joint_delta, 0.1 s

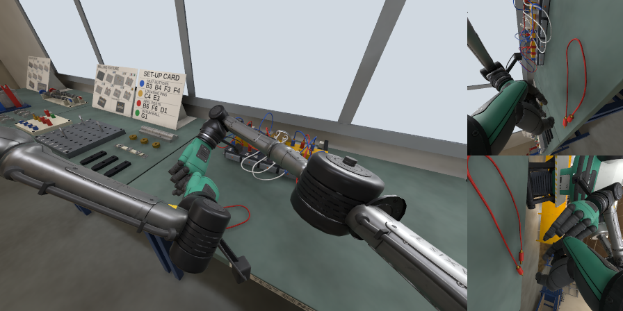R joints 94 -7 -74 30 128 -104 -160, 523 133 97, -8 74 -67, -99 -10 0, 17, tips 15 24 124, 16 70 125, 6 43 74, -10 40 66, -21 39 60. L joints 127 26 -117 133 46 -95 64, 460 92 96, 37 64 -67, -87 50 0, 17, tips 15 -24 124, 15 -69 125, 6 -43 74, -10 -40 66, -22 -39 60. Torso joints 171. Base. Camera 191 -4 429, 81 -4 -58, -4 -100 1

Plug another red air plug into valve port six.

R502492499486499497496499t499499500i500500500m500500500r500500500l500500500 L500503498500498503499500t500500500i500501500m500499499r500500500l500500501 B501502501
